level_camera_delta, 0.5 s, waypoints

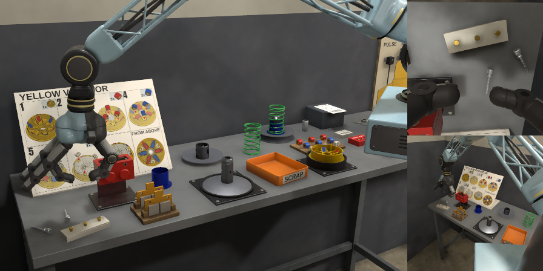R -294 454 973, -7 100 -3, -90 -8 -42, 32, tips 0 -29 158, 30 125 157, 0 26 160, -30 125 157. Camera 568, 0 33 94, 100 0 0

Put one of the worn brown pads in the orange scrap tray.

R556454571503494492499t500500500i500500500m500501500r500500500
